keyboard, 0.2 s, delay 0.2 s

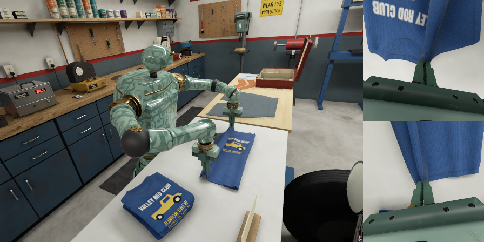R 63 574 640, 0 100 1, 88 0 -48, 4. L 272 574 1026, -1 100 -1, -88 0 48, 4. Base. Camera 631, -4 45 89, 100 8 0

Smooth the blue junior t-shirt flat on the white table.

R> d8 r11 s4 x1 L> d8 r11 s5 x2
